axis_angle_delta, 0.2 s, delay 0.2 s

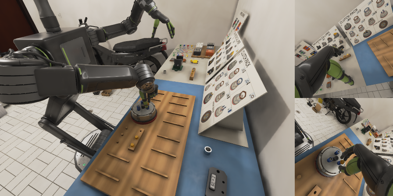R 478 -94 106, 2 -1 -100, -14 99 -1, 23, tips 15 28 125, 24 65 125, 7 66 126, -10 40 64, -21 40 57. L 494 292 318, 0 0 -100, -100 0 0, 96, tips 15 12 123, 21 -106 124, 4 -106 125, -13 -107 122, -28 -104 102. Base. Camera 624 -566 505, -23 77 -60, 97 24 -7

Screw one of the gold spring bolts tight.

right position: 0.2 0.2 -0.1; rotation: -0.01 0.01 1.00 53.6; gripper: 2.3; thumb: 0.0 0.0 0.0; index: 0.0 0.0 0.0; middle: -0.1 0.0 0.0; ring: 0.0 0.0 0.1; little: 0.0 0.0 0.1
left position: 0.1 0.1 -0.1
base: 0.0 0.0 0.0
